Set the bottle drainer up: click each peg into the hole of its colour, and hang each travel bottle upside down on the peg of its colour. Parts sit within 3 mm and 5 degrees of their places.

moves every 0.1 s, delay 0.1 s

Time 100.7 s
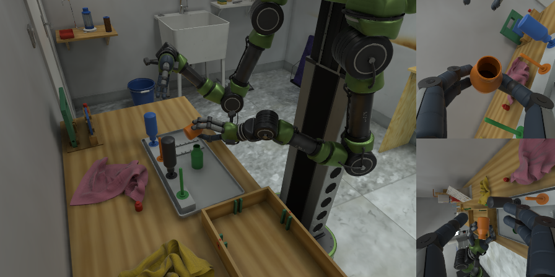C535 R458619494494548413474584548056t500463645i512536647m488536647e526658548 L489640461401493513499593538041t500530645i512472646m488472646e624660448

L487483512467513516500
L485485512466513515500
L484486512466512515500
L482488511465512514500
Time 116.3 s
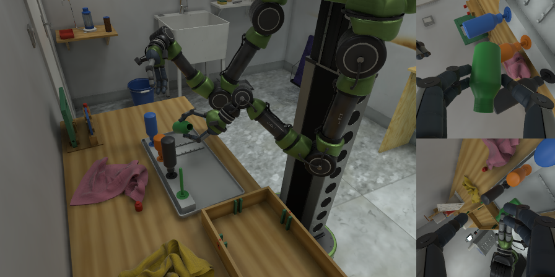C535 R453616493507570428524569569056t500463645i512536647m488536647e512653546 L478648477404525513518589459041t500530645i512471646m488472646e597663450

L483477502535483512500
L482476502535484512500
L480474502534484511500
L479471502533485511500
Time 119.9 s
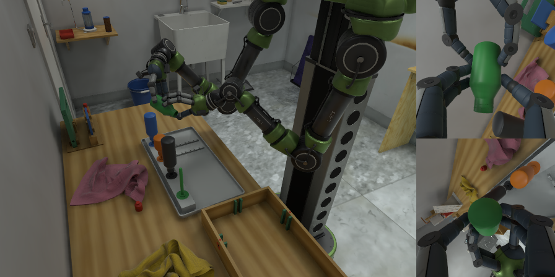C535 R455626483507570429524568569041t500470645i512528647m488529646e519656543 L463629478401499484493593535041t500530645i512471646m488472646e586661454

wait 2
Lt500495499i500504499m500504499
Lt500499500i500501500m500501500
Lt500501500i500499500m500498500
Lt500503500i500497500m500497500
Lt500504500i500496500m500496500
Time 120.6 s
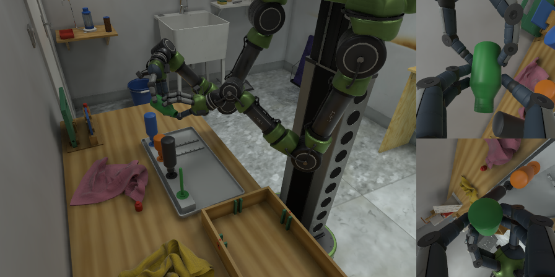C535 R455626483507570429524568569040t500471645i512528647m488529646e519656543 L463629478401499484493593535044t500531645i512470646m488471647e586661454

Lt500506500i500494500m500494500
Lt500504500i500496500
Li500497500m500496500
hold
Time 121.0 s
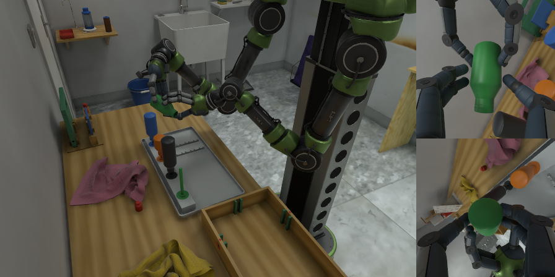C535 R455626483507570429524568569040t500471645i512528647m488529646e519656543 L463629478401499484493593535055t500537645i512465646m488465647e586661454

hold
L506500500
L513500501
L523500503
L533499505
L537500502503500499500
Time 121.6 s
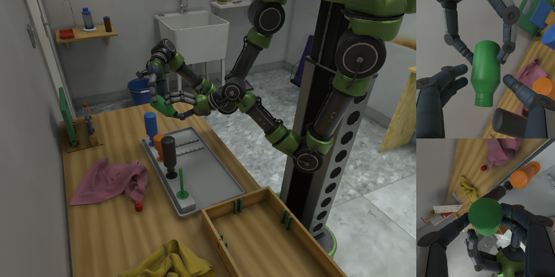C535 R455626483507570429524568569040t500471645i512528647m488529646e519656543 L466629478401499484493593535056t500537645i512464646m488464646e588662453

L534501495509499497500
L525504481515497494500
L516508465521492491500
L509510450524488489500
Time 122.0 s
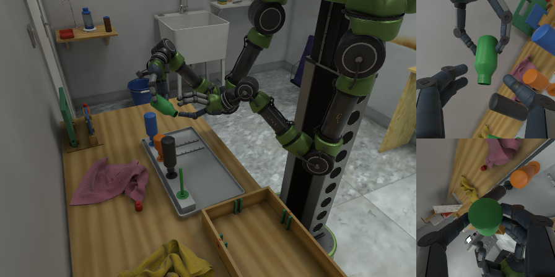C535 R455626483507570429524568569040t500471645i512528647m488529646e519656543 L477630477402503483496590543056t500537645i512464646m488464646e596662450

L505510440526484489500
R504499494501499503500 L503509434526483490500
R509497484503498507500 L504508431525481491500
R515496470507497514500 L506506430524481491500
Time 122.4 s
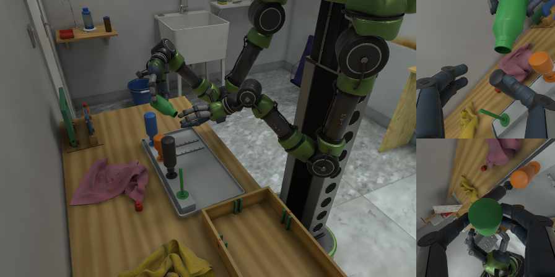C535 R455626483506570429523568570040t500471645i512528647m488529646e519656542 L479634458407522471497575567056t500537645i512464646m488464646e597663448

R522495456510496521500 L509504429524481492500
R526495448513495527500 L512502428523481494500
R528497445514495530500 L516501428523481495500
R527499446515495531500 L520499428522481496500
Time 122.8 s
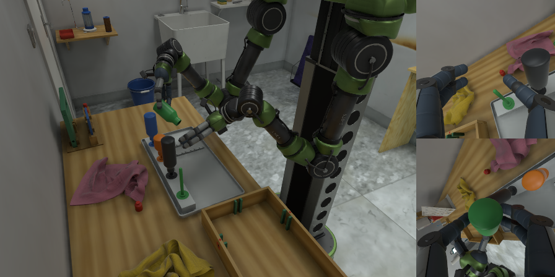C535 R459625473496576435510565576040t500471645i512528647m488529646e521656537 L481636437416539462489556582056t500537645i512464646m488464646e594662447

R527502448514494531500 L524497430522481496500
R525505450514494531500 L528495431521481497500
R525507451514494531500 L532493432520481498500
R523510453515494531500 L536492434519482499500
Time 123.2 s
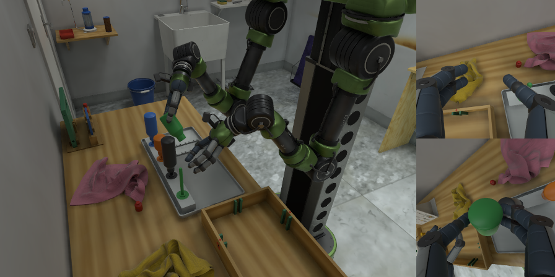C535 R469626452468580449481547586040t500471645i512528647m488529646e527657527 L489636410428555457470531590056t500537645i512464646m488464646e590662442

R523512455515494531500 L540490436518483500500
R520514460515494531500 L543489439517484500500
R518515467514494530500 L544489443516485500500
R513514477511495525500 L539490453513487500500
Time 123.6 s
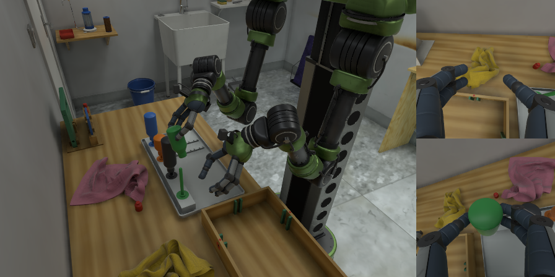C535 R475629437443572460462520590040t500471645i512528647m488529646e535657521 L503633388437565457452511587056t500537645i512464646m488464646e587661434

R507512488507497516500 L528493468509491500500
R503509496503499508500 L516496483505495500500
L507498494
hold
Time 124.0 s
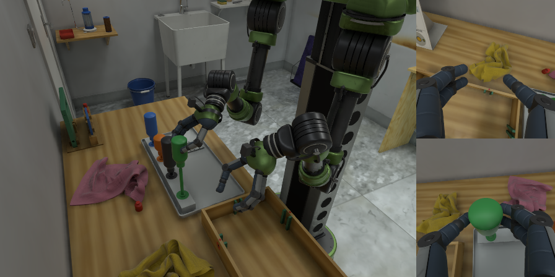C535 R478634431429561464456501590040t500471645i512528647m488529646e540658522 L514631374442570459442500582056t500537645i512464646m488464646e587659427

hold
hold
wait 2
R500500503 L499499502
L499499503
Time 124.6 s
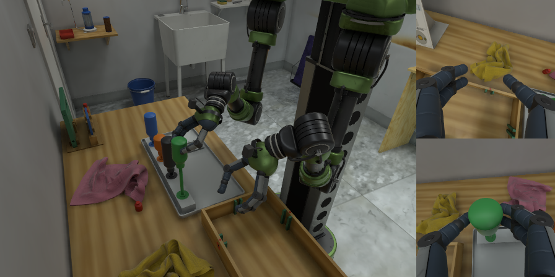C535 R478634431429561464456501590040t500471645i512528647m488529646e541659522 L514631374443571459442500581056t500537645i512464646m488464646e587659426

hold
hold
hold
R500501501501500499500
R499503501502500499500
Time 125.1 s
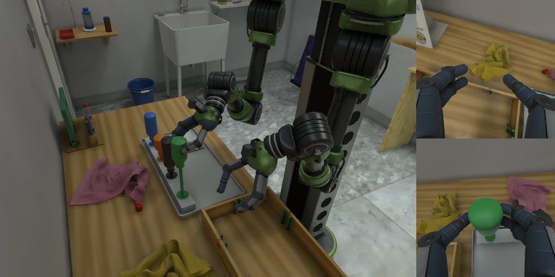C535 R478634431429561464456501590040t500471645i512528647m488529646e541659523 L514631374443571459442500581056t500537645i512464646m488464646e587659426

R499506500503500498500
R499509500
R500517500
R500527501
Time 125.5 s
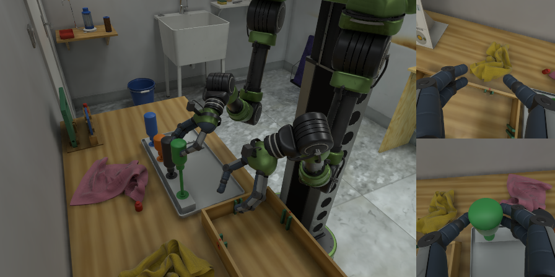C535 R478637431430563466456499590040t500471645i512528647m488529646e540658522 L514631374443571459442500581056t500537645i512464646m488464646e587659426

R501538502
R501546502
R501548502
R501544502
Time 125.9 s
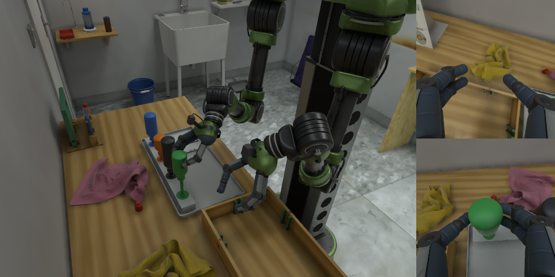C535 R478650431430563466456499590040t500471645i512528647m488529646e544660528 L514631374443571459442500581056t500537645i512464646m488464646e587659426

R500532501
R500520501
R500509501
hold
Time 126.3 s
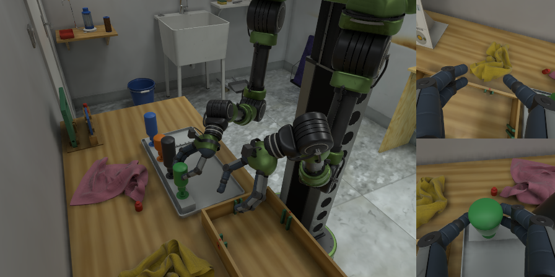C535 R478661431430563466456499590040t500471645i512528647m488529646e547662534 L514631374443571459442500581056t500537645i512464646m488464646e587659426

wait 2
Rt500505499i500496499m500495499
Rt500501500i500499500m500499500
Rt500499500i500501500m500502500
Rt500497500i500503500m500503500
Rt500496500i500504500m500504500
Rt500492500i500509500m500507500
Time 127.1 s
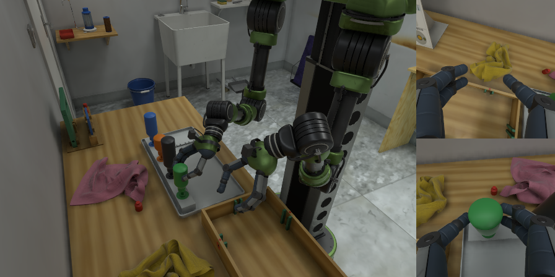C535 R478661431430563466456499590044t500469645i512530647m488531646e547662534 L514631374443571459442500581056t500537645i512464646m488464646e587659426

Rt500485500i500516500m500515500
Rt500482500i500518500m500518500
hold
hold
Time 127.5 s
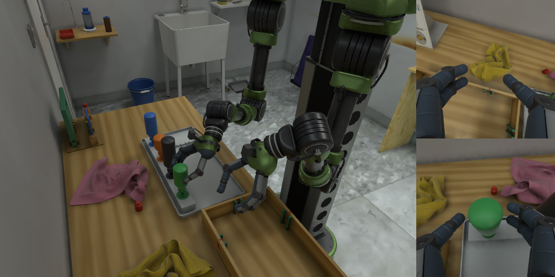C535 R478661431430563466456499590073t500455645i512545647m488544647e547662534 L514631374443571459442500581056t500537645i512464646m488464646e587659426

Rt500497500
hold
R503497502i500501500
R505492503
R510485505
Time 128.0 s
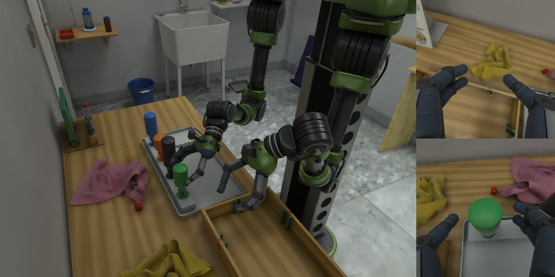C535 R478661431430563466456499590086t500447645i512551647m488551646e547662534 L514631374443571459442500581056t500537645i512464646m488464646e587659426

R514478507
R518474509
R521473510
R526475511
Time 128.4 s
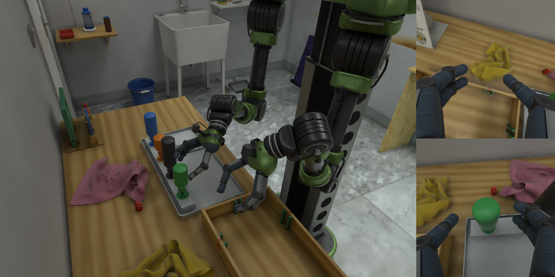C535 R481656432430563466456499590087t500447645i512551647m488551646e548662534 L514631374443571459442500581056t500537645i512464646m488464646e587659426

R533479512
R534484512
R529491510
R519495507
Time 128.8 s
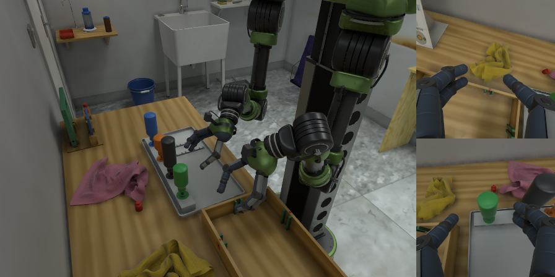C535 R491648436430563466456499590087t500447645i512551647m488551646e550662536 L514631374443571459442500581056t500537645i512464646m488464646e587659426

hold
hold
R501500502
hold
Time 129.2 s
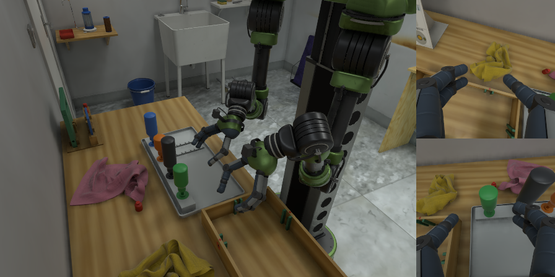C535 R496647438430563466456499590087t500447645i512551647m488551646e551662538 L514631374443571459442500581056t500537645i512464646m488464646e587659426

hold
hold
hold
hold
